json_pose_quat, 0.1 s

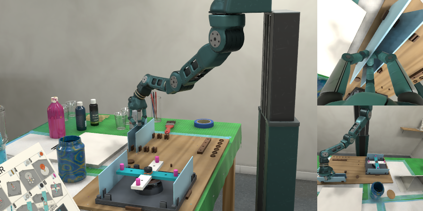R 471 -447 107, 0 0 -100, -97 26 0, 0, tips 0 -11 153, 6 4 151, -6 4 150. Base. Camera 232 1608 753, 6 -97 -25, -100 -6 -3
{"arm": {"position": [0.471, -0.447, 0.107], "rotation": [0.003, 0.609, -0.793, 0.000], "gripper": 0.000, "thumb": [0.000, -0.011, 0.153], "index": [0.006, 0.004, 0.151], "middle": [-0.006, 0.004, 0.150]}, "base": [0.000, 0.000, 0.000]}

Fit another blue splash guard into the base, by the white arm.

{"arm": {"position": [0.471, -0.447, 0.118], "gripper": 0.009, "thumb": [0.000, 0.011, 0.141], "index": [-0.013, -0.009, 0.136], "middle": [0.010, -0.007, 0.138]}}
